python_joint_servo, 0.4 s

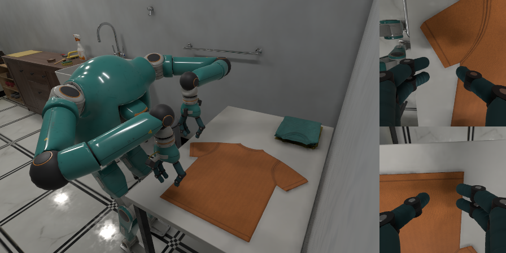R joints 86 62 -50 114 86 -101 -111, 460 -180 876, -1 0 -100, -100 0 1, 36, tips 0 -27 146, 12 26 146, -12 26 146. L joints 97 56 -63 129 -90 94 93, 371 94 878, 0 -2 -100, 100 -1 0, 36, tips 0 27 145, 12 -26 146, -12 -26 147. Torso joints 403. Base. Camera 857 -613 1408, -50 71 -50, 84 54 -6
right.servo_j([1.493, 1.090, -0.867, 1.992, 1.501, -1.764, -1.943])
right.gripper.move(0.036)
right.move_thumb(0.000, -0.027, 0.146)
right.move_index(0.012, 0.026, 0.146)
right.move_middle(-0.012, 0.026, 0.146)
left.servo_j([1.700, 0.980, -1.098, 2.248, -1.575, 1.643, 1.626])
left.gripper.move(0.036)
left.move_thumb(0.000, 0.027, 0.145)
left.move_index(0.012, -0.026, 0.146)
left.move_middle(-0.012, -0.026, 0.147)
torso.move(0.403)
base.move(0.000, 0.000, 0.000)

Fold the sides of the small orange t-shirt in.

right.servo_j([1.454, 1.079, -0.887, 2.012, 1.457, -1.733, -1.929])
right.gripper.move(0.006)
right.move_thumb(0.000, -0.016, 0.142)
right.move_index(0.012, 0.017, 0.144)
right.move_middle(-0.012, 0.017, 0.144)
left.servo_j([1.640, 1.018, -1.118, 2.270, -1.633, 1.612, 1.595])
left.gripper.move(0.006)
left.move_thumb(0.000, 0.014, 0.141)
left.move_index(0.012, -0.015, 0.143)
left.move_middle(-0.012, -0.014, 0.143)
